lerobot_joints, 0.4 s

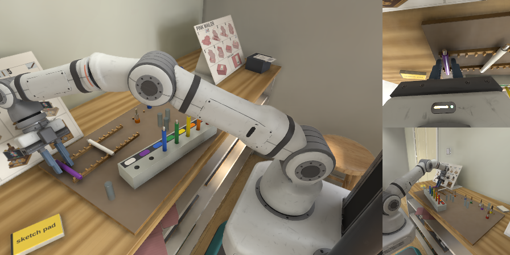R joints -23 61 47 12 100 24, 620 292 32, -50 1 -86, -2 -100 0, 24. Torso joints 345. Base. Camera 111 499 502, 38 -71 -59, -86 -50 5
{"j1.pos": -23.3, "j2.pos": 60.5, "j3.pos": 46.7, "j4.pos": 12.4, "j5.pos": 100.4, "j6.pos": 23.9, "grip.pos": 22, "t1.pos": 344.6, "forward.pos": 0.0, "left.pos": 0.0, "turn_left.pos": 0.0}

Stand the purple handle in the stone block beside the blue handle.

{"j1.pos": -23.3, "j2.pos": 60.6, "j3.pos": 46.5, "j4.pos": 12.4, "j5.pos": 100.5, "j6.pos": 23.9, "grip.pos": 8, "t1.pos": 344.7, "forward.pos": 0.1, "left.pos": 0.0, "turn_left.pos": 0.0}
